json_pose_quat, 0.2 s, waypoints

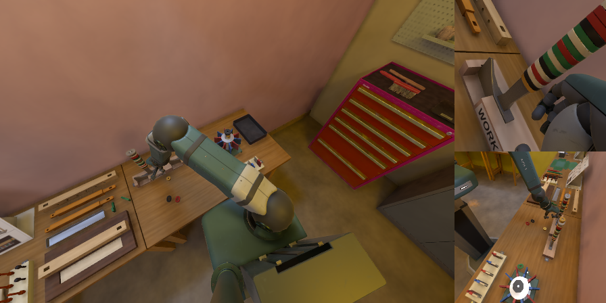R 536 397 129, 2 -2 -100, 76 65 0, 22, tips 16 21 106, 16 73 108, 6 44 74. Base. Camera 5 150 978, 51 -18 -84, -33 -94 0
{"arm": {"position": [0.536, 0.397, 0.129], "rotation": [0.014, 0.416, 0.909, -0.006], "gripper": 0.022, "thumb": [0.016, 0.021, 0.106], "index": [0.016, 0.073, 0.108], "middle": [0.006, 0.044, 0.074]}, "base": [0.000, 0.000, 0.000]}

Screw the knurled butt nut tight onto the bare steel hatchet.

{"arm": {"position": [0.518, 0.384, 0.077], "rotation": [0.060, 0.351, 0.934, -0.023], "thumb": [0.016, 0.021, 0.107]}}
